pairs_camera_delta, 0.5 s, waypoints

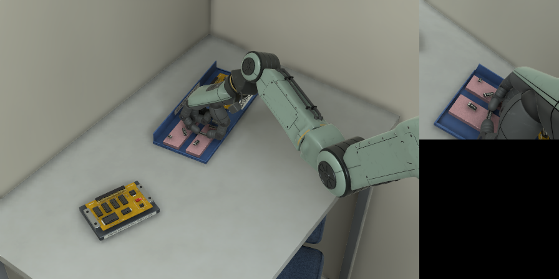R -16 -12 1707, -6 78 62, -88 -33 34, 9, tips 23 35 129, 24 74 131, 8 52 86, -13 48 76. Base. Camera 1193, 1 -72 -69

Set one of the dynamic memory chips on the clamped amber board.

position x=-2 y=-10 z=-16 rotation rx=+0.8 ry=-1.5 rz=-0.9 grip=-9 thumb thumb_x=+0 thumb_y=+3 thumb_z=-1 index index_x=+1 index_y=-5 index_z=-1 middle middle_x=+0 middle_y=+0 middle_z=-4 ring ring_x=+0 ring_y=+1 ring_z=-4 | base forward=+0 left=+0 turn_left=+0.0
